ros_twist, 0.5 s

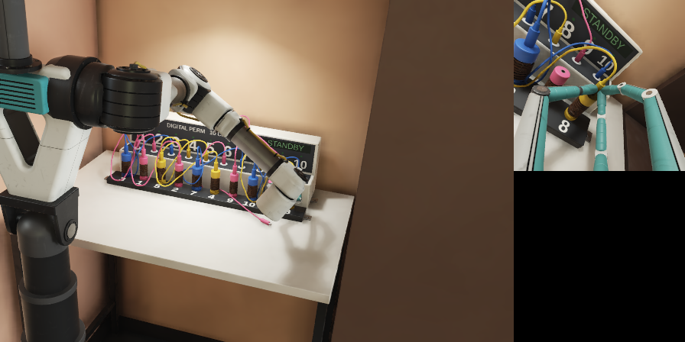R 635 -431 117, 97 0 -24, 4 -98 17, 3, tips 0 -10 195, 5 6 196, -1 5 197. Base. Camera -886 -646 864, 88 19 -43, 25 -97 8

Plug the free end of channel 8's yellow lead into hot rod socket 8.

twist: {linear: {x: 0.002, y: -0.002, z: 0.021}, angular: {x: 0.00, y: 0.00, z: 0.00}}
gripper: {position: 0.020}
thumb: {thumb_x: 0.000, thumb_y: -0.077, thumb_z: 0.035}
index: {index_x: 0.096, index_y: 0.055, index_z: 0.055}
middle: {middle_x: -0.101, middle_y: 0.058, middle_z: 0.058}
cmd_vel: {linear: {x: -0.001, y: 0.000}, angular: {z: 0.000}}
